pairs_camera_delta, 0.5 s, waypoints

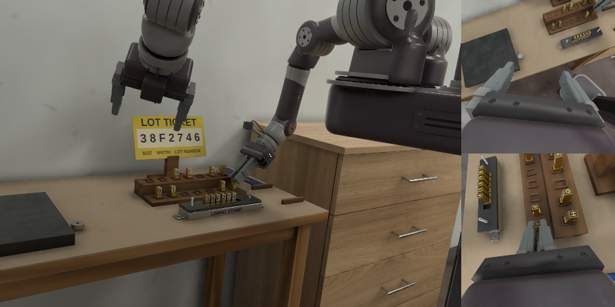R 18 71 1219, -65 72 -26, -57 -23 79, 12. L -139 -69 698, -30 56 77, 95 24 20, 94. Base. Camera 1147, 10 -97 -21

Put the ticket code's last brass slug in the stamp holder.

R: position x=+11 y=-27 z=-67 grip=-12 | L: position x=+0 y=+0 z=-1 | base forward=+0 left=+0 turn_left=+0.0
